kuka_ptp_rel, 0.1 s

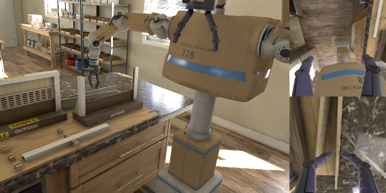R joints 35 95 -86 63 -44 24 158, 110 -732 113, 0 0 -100, 1 -100 0, 24, tips 0 -21 146, 0 20 146. L joints 153 2 -103 93 -75 62 -88, 276 64 524, 0 0 -100, 0 -100 0, 126, tips 0 75 146, 0 -74 147. Torso joints 735. Base. Camera 912 450 614, -69 -63 -37, -69 72 8

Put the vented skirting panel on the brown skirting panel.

R: PTP_REL {A1 -0.52, A2 -0.63, A3 -1.08, A4 -0.22, A5 2.14, A6 0.11, A7 1.06}
R: GRIP(24.0)
